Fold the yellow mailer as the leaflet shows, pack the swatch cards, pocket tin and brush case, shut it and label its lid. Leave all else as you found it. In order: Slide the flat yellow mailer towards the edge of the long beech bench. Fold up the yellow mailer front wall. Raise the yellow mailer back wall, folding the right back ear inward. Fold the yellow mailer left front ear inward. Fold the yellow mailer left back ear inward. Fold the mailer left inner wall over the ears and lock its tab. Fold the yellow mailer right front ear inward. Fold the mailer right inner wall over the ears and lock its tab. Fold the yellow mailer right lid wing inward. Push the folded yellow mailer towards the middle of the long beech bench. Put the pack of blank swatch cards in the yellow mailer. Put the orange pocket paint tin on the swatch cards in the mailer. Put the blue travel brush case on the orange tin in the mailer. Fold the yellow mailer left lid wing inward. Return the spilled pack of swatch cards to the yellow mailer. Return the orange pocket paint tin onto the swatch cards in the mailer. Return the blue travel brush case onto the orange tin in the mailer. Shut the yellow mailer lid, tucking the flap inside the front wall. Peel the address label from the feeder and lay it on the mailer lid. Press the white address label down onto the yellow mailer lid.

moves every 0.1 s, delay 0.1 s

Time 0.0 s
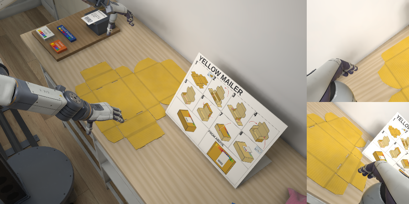C550 R456723415500600500580500560096t515488623i521606624m504606625r487607622l472604602e398613364 L466700526500600500420500440096t515512623i521394624m504394625r487393622l472396602e375658555

hold
R500499500 L500499500
R500495500e500495500 L500495500e500495500
R500490500e500490500 L500489500e500489500
R500484500e501484499 L500484500e500484500
R500480500e500480500 L500480500e500480500
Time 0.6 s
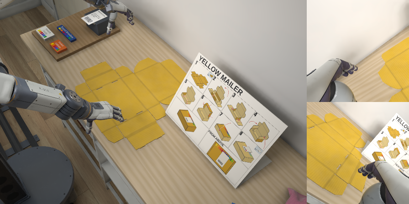C550 R456721415500600500580500560096t515488623i521606624m504606625r487607622l472604602e398611364 L466698526500600500420500440096t515512623i521394624m504394625r487393622l472396602e375656555

R500475500e498475503 L500476500e500477500
R500473500e496473506 L500474500e500476500
R500473500e497473505 L500474500e500476500
R500477500e499476501 L499476500e500477500
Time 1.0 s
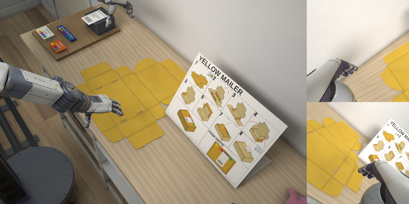C550 R456711415500600500580500560096t515488623i521606624m504606625r487607622l472604602e397601365 L466688526500600500420500440096t515512623i521394624m504394625r487393622l472396602e375647555

R500479500e500478500 L500478500e500478500
R500480500e501480499 L500480500e500479500
R500479500e500478499 L500479500e500478500
R500480500e501480498 L500480500e500479500
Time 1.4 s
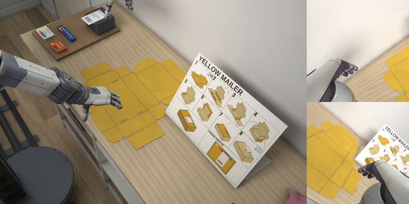C550 R456702415500600500580500560096t515488623i521606624m504606625r487607622l472604602e397591366 L466679526500600500420500440096t515512623i521394624m504394625r487393622l472396602e375638555

R500478500e500479500 L500478500e500479500
R500478500e500479499 L500479500e500479500
R500478500e500477500 L500478500e500478500
R500478500e500477501 L500478500e500478500
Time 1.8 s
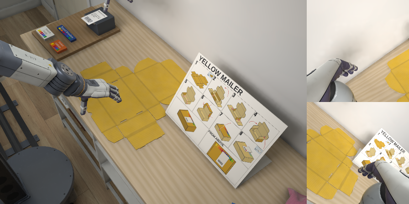C550 R456693415500600500580500560096t515488623i521606624m504606625r487607622l472604602e397583366 L466670526500600500420500440096t515512623i521394624m504394625r487393622l472396602e375629555

R500479500e500479500 L500478500e500478500
R500479500e500479500 L500479500e500478500
R500479500e500479500 L500479500e500479500
R500479499e500479500 L500479500e500479500
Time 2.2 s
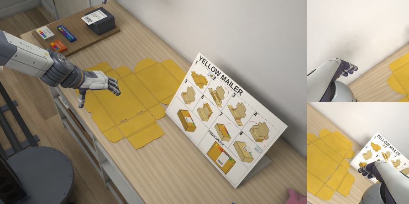C550 R456684416500600500580500560096t515488623i521606624m504606625r487607622l472604602e397574366 L466661526500600500420500440096t515512623i521394624m504394625r487393622l472396602e375620555

R500480500e501480498 L500480500e500479500
R500479500e501480498 L500480500e500479500
R500478500e500478500 L500478500e500478500
R500478500e500478501 L500478500e500478500
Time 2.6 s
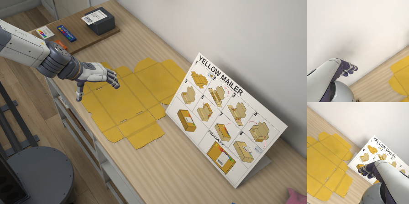C550 R456676415500600500580500560096t515488623i521606624m504606625r487607622l472604602e397565366 L466652526500600500420500440096t515512623i521394624m504394625r487393622l472396602e375611555

R500479500e501479499 L500479500e500479500
R500483500e504484494 L500483500e500481501
R500488500e505489492 L500488500e500485501
R500494500e503494495 L500493500
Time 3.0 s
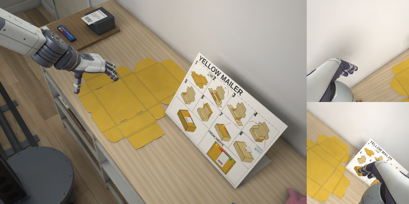C550 R456667415500600500580500560096t515488623i521606624m504606625r487607622l472604602e397557365 L466644526500600500420500440096t515512623i521394624m504394625r487393622l472396602e375603555

hold
hold
hold
hold
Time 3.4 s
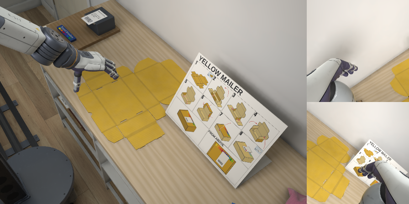C550 R456666415500600500580500560096t515488623i521606624m504606625r487607622l472604602e398556364 L466642525500600500420500440096t515512623i521394624m504394625r487393622l472396602e375600555

R500499500 L500500500
B500499500
B500493500
B500482500
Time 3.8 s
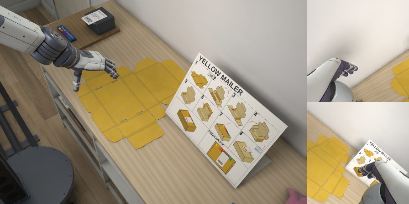C550 R456666415500600500580500560096t515488623i521606624m504606625r487607622l472604602e398555364 L466642526500600500420500440096t515512623i521394624m504394625r487393622l472396602e375600555

B500468500
B500456500
B500446500
B500440500
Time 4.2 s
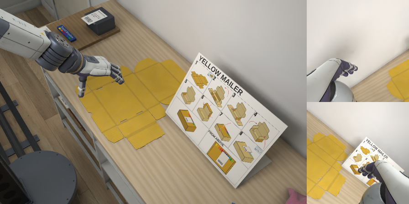C550 R462665407500600500580500560096t515488623i521606624m504606625r487607622l472604602e406555354 L472642517500600499420500440096t515512623i521394624m504394625r487393622l472396602e382601545

B500438500
B500438500
B500440500
B500446500
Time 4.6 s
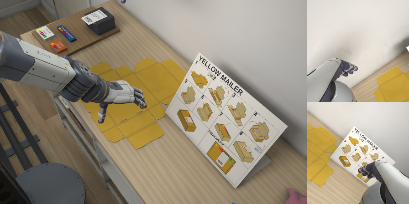C550 R480666384500600500580500560096t515488623i521606624m504606625r487607622l472604602e422555333 L489643494500600500420500440096t515512623i521394624m504394625r487393622l472396602e398601524

B500454500
B500465500
B500477500
B500490501
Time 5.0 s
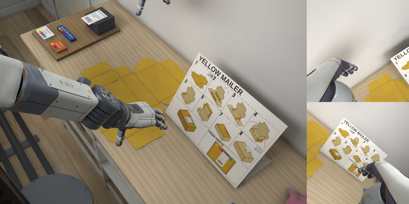C550 R492666367500600501580500560096t515488623i521606624m504606625r487607622l472604602e434555316 L502643477500600500420500440096t515512623i521394624m504394625r487393622l472396602e411600507

hold
hold
hold
hold
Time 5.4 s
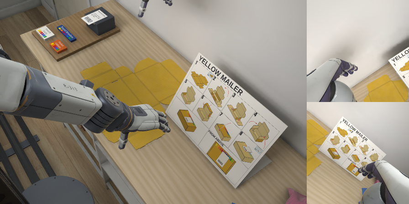C550 R493666367500600500580500560096t515488623i521606624m504606625r487607622l472604602e436555315 L503642477500600500420500439096t515512623i521394624m504394625r487393622l472396602e412600506

hold
hold
hold
hold
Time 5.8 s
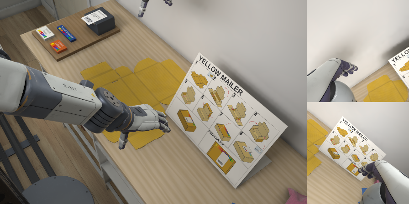C550 R494666366500600500580500560096t515488623i521606624m504606625r487607622l472604602e436555315 L503642476500600500420500440096t515512623i521394624m504394625r487393622l472396602e412600506

hold
hold
R501502500500499500500
R502504502500498499500
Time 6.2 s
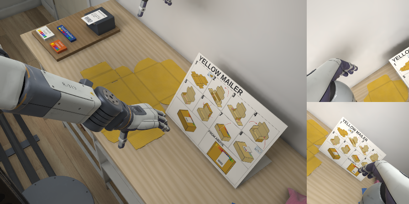C550 R493666367500600500580500560096t515488623i521606624m504606625r487607622l472604602e436555315 L503642477500600500420500440096t515512623i521394624m504394625r487393622l472396602e412600506

R503505504500497499500
R503505507500496498500 L500500500
R504507508500495498500
R505509510500494497500
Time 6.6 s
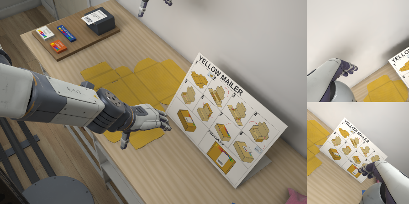C550 R494667368502600500577499564096t515488623i521606624m504606625r487607622l472604602e438558312 L503642476500600500420500440096t515512623i521394624m504394625r487393622l472396602e412600505

R506510512500494497500
R507511514500493496500
R508511516500492495500
R508511519501492494500e520532483
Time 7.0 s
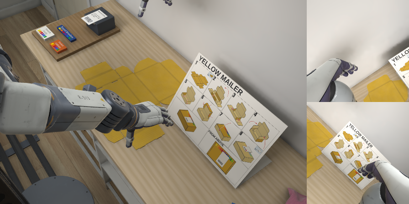C550 R497671373506600500571496570096t515488623i521606624m504606625r487607622l472604602e445565307 L503642476500600500420500440096t515512623i521394624m504394625r487393622l472396602e412600505

R508511522501492494500e521537482
R509511524502492493500
R510511526502492492500
R510510527502492492500
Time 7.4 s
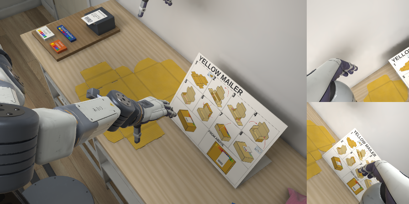C550 R500676382514599503562489578096t515488623i521606624m504606625r487607622l472604602e454580301 L503642476500600500420500440096t515512623i521394624m504394625r487393622l472396602e412601505

R510509530503493491500e523550492
R510507531504494490500e520556492
R510506533504495490500e520559496
R510504533504496490500e519558502
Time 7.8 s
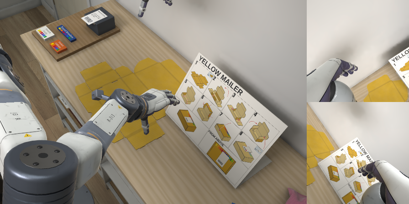C550 R505680394526596509552478583096t515488623i521606624m504606625r487607622l472604602e463599298 L503642476500600500420500440096t515512623i521394624m504394625r487393622l472396602e412600505

R510502533504497490500
R510500534504498490500
R509499533504500490500
R509498532505502491500
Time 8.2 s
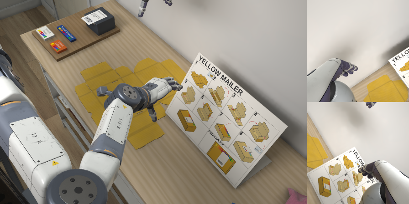C550 R509680407538591515544467584096t515488623i521606624m504606625r487607622l472604602e470624299 L503642476500600500420500440096t515512623i521394624m504394625r487393622l472396602e412600505

R508496529505503492500e505558521
R507496527504504493500e502557524
R507496525503505494500e499558528
R506496524503506495500e497555531
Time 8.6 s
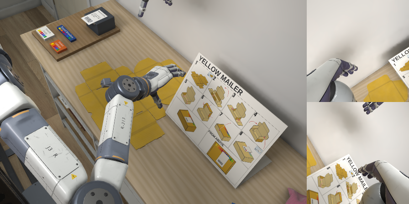C550 R513679420549585519543457580096t515488623i521606624m504606625r487607622l472604602e473648308 L503642476500600500420500440096t515512623i521394624m504394625r487393622l472396602e412600505

R505497521503506496500e493552533
R504498519502507498500e491548535
R503500516501508500500e488545537
R503504513501509502500e486540537
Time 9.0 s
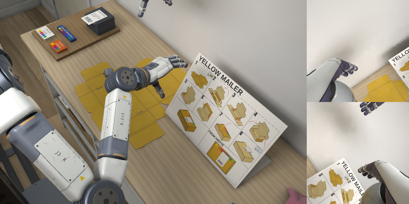C550 R516678429555582518547452574096t515488623i521606624m504606625r487607622l472604602e470670321 L503642476500600500420500440096t515512623i521394624m504394625r487393622l472396602e412601505

R503511509500509506500e484537536
R503518506498509509500e483533535
R502527504497509513500e482529535
R499534502496509516500e481525532
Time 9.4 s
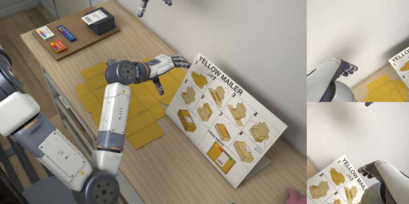C550 R517682432550586511560457567096t515488623i521606624m504606625r487607622l472604602e464685336 L503642476500600500420500440096t515512623i521394624m504394625r487393622l472396602e412601505

R496540500495509519500e480522530
R492544499495508521500e480518527
R488544499495507522500e481516524
R485542498495505521500e482513521
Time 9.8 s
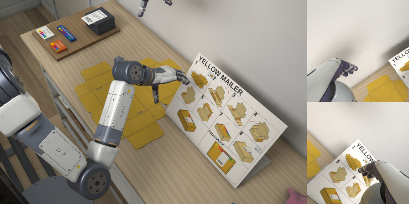C550 R514698432527596500576479561096t515488623i521606624m504606625r487607622l472604602e456694349 L503642476500600500420500440096t515512623i521394624m504394625r487393622l472396602e412600505

R482538499496504520500e484511518
R483532499496503517500e486508515
R484527499497502515500e488507513
R487520499498502512500e491505510
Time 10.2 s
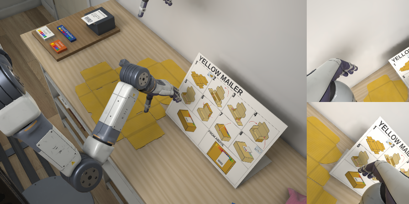C550 R507714431498600493582505557096t515488623i521606624m504606625r487607622l472604602e449699356 L503642476500600500420500440096t515512623i521394624m504394625r487393622l472396602e412600505

R490513500498501508500
R495506500499501504500
R498502500
hold
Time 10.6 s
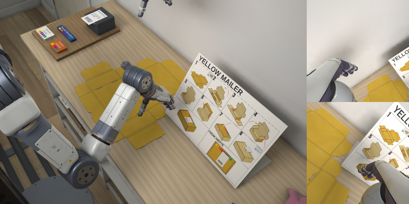C550 R502720431486599490582517555096t515488623i521606624m504606625r487607622l472604602e447700359 L503642476500600500420500440096t515512623i521394624m504394625r487393622l472396602e412600505

hold
hold
L500501499499500500500
L501503495497500499500
L502507489492500499500
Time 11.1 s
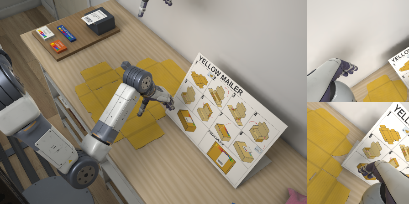C550 R502720431486599491582517555096t515488623i521606624m504606625r487607622l472604602e446700359 L503643476500600499420500440096t515512623i521394624m504394625r487393622l472396602e412601505

L502511482487500498500e501509503
L503514474481499498500e500512504
L502516467475498497500e500517506
L502515460469496497500e498522508
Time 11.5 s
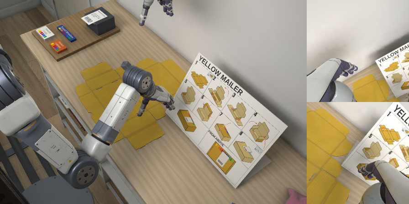C550 R502720431486599491582517555096t515488623i521606624m504606625r487607622l472604602e446700359 L504647467503598478421489440096t515512623i521394624m504394625r487393622l472396602e412604507

L501512455464495498500e498525508
L500507451459493500500e498528507
L499500451454490501500e498534507
L499491451448487504500e496537507
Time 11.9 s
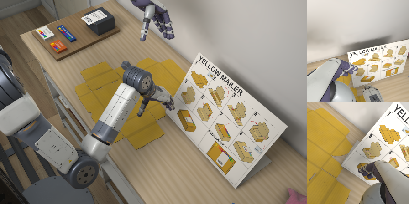C550 R502720431486599490582517555096t515488623i521606624m504606625r487607622l472604602e446700359 L505651446509574433425461447096t515512623i521394624m504394625r487393622l472396602e412614509

L499482457444485507500e493540507
L500474467440483510500e490542507
L502468482437482514500e488543506
L505465498433481518500e486545504
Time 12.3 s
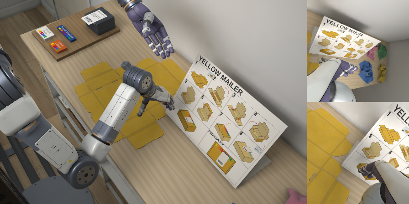C550 R502720431486599491582517555096t515488623i521606624m504606625r487607622l472604602e446700359 L505640428525505403441422481096t515512623i521394624m504394625r487393622l472396602e409630512

L508466516430480522500e483547502
L510472534428480525500e480549500
L511482552426480527500e477549499
L510496566425481527500e474548497
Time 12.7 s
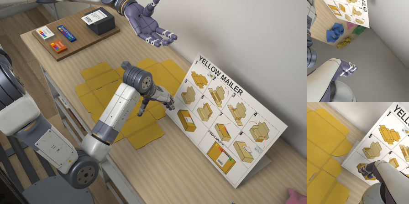C550 R502720431486599491582517555096t515488623i521606624m504606625r487607622l472604602e446700359 L510624439559438448463422550096t515512623i521394624m504394625r487393622l472396602e402648513

L507510576423481526500
L503524582422481525500
L495536582424482523500e472540490
L488545579425482520500e472535490
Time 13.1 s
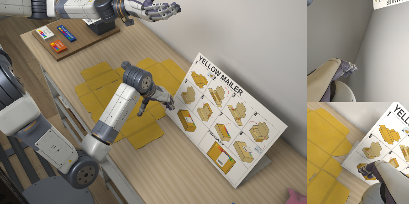C550 R502720431486599491582517555096t515488623i521606624m504606625r487607622l472604602e446700359 L513630473583455533460492591096t515512623i521394624m504394625r487393622l472396602e392666511

L480551574427480518500
L473557566431479516500
L467561558437478515500
L461564550443477516500
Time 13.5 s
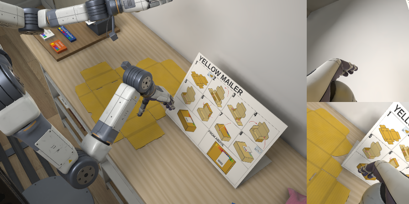C550 R502720431486599491582517555096t515488623i521606624m504606625r487607622l472604602e446700359 L504655503570530564432556548096t515512623i521394624m504394625r487393622l472396602e381679507

L456565541450477517500
L451567534456477518500
L448567528462479519500
L447562521469482520500
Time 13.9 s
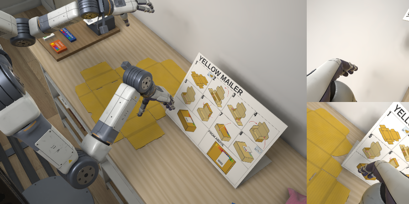C550 R502720431486599491582517555096t515488623i521606624m504606625r487607622l472604602e446700359 L484684518539582542414549484096t515512623i521394624m504394625r487393622l472396602e370688502

L445558515474484521500e477512491
L447551509477487520500e479511490
L451544505480490518500e481509491
L455537503484492516500e483506494
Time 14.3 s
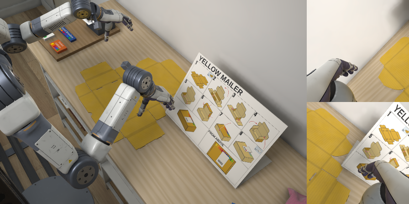C550 R502720431486599491582517555096t515488623i521606624m504606625r487607622l472604602e446700359 L461707522508599512412513453096t515512623i521394624m504394625r487393622l472396602e360693498

L461529500487493514500e486505495
L468522499490495512500e489503496
L476516499492497509500e492502497
L485510499495498506500
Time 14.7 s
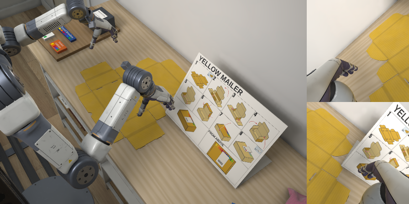C550 R502720431486599491582517555096t515488623i521606624m504606625r487607622l472604602e446700359 L445719521489599494417488446096t515512623i521394624m504394625r487393622l472396602e354695496

L492505499
hold
L500500500500500500500
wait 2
R501520500500499500500t500510501i500490501m500489500r500489500l500492504 L501520500t500490501i500510501m500511500r500511500l500508504
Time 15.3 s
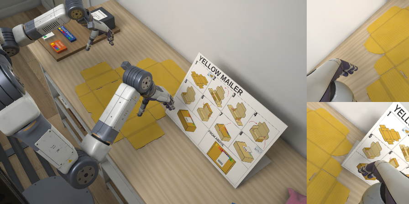C550 R502720431486599491582517555096t515488623i521606624m504606625r487607622l472604602e446700359 L442720521486599491418483445096t515512623i521394624m504394625r487393622l472396602e352696495

R501541501t500512501i500488501m500488500r500488500l500491505 L501541500t500489501i500512501m500512500r500512500l500509505
R501554500t500513501i500486501m500488500r500489500 L501553500t500487501i500514501m500512500r500512500
R501553501t500512500i500489500m500488500r500488500l501493503 L501553501500500500500t500489500i500510500m500511500r500511500l501507503
R501545500t500512500i500489500m500488500r500488500l501491503 L501545501t500489501i500505501m500503500r500506500l501506502
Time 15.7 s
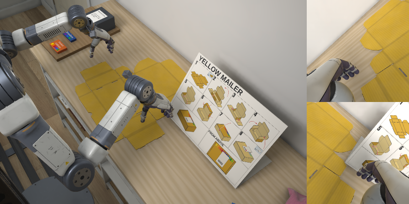C550 R502734431485598490581518555080t515500624i521593625m504595625r488595622l472596606e443701357 L442734521485598490418483445080t515501624i521407625m504405625r488405622l472404606e351697492

R500536500t500502500i500501500m500500499r500494500l501494502 L500537500t500496500i500502500m500504500l500502501
R500524500t500512500i500495500m500498500r500495500l500493501 L500523500t500490500i500504500m500503500r500502500l500503501
R499515500t500504500m500496500r500497500 L499514499t501476497i500512499m500508499
R500508500t501514499i500492500m500494500l500496500 L500508500t500498500i500500499m500502500
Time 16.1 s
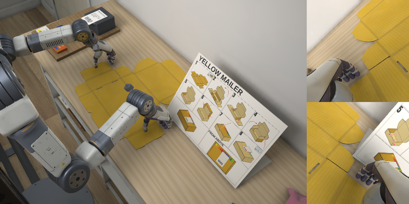C550 R502749432485598490581518555064t515509625i521587626m504588625r488585622l473588609e440702357 L442749521485598490418482445065t515492625i521413626m504411625r488411622l472408608e350699489

R499506499t500499500i500498500 L499506500t500508500i500497500
R496504497m500498500 L496504498i500494500
R491504494 L491503494
R484504489499499501500 L481503487500499501500i500498500
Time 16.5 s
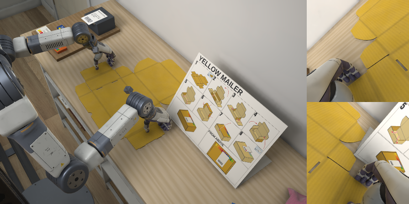C550 R502751431487599491582516555053t515515625i521582626m504582625r488582622l473584609e439703356 L442751521486599491418483445061t515490625i521415625m504414625r488413622l472411609e349699488

R478504484499498501500 L472504481499497501500
R474505481499497502500i500497500 L465504476499497501500
R474505481499497502500i500496499 L464504475499497502500i500503500
R476505482498497502500 L466503476
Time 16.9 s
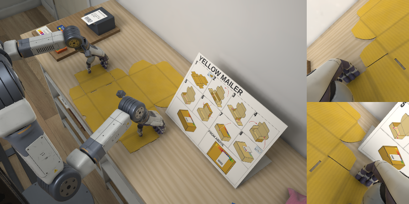C550 R495751426487599492580515557055t515513625i521584626m504582625r488582622l473584609e433703349 L433751514488599490419484443066t515492625i521411625m504413625r488413622l472411609e339701483

R478505483i500495500 L468503477499498502500i500504500m500501500
R479504485498498501500 L470503479499498502500
R478504485 L472503480499498502500
R478504485499498502500 L473503482499498502500i500503501m500501501
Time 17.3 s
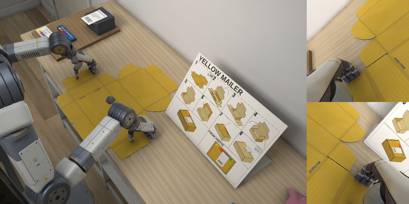C550 R487751420488599491579515560054t515513625i521582625m504582625r488582622l473584609e427702342 L420751505487599490421484441065t515492625i521413625m504413625r488413622l472411609e326701477

R480505485499498502500 L475503483499498501500
R483505487498498502500 L478503485499498501500
R484504488498498502500 L480504486499498502500i500503500m500502500
R484504489498498502500 L481504487i500503500
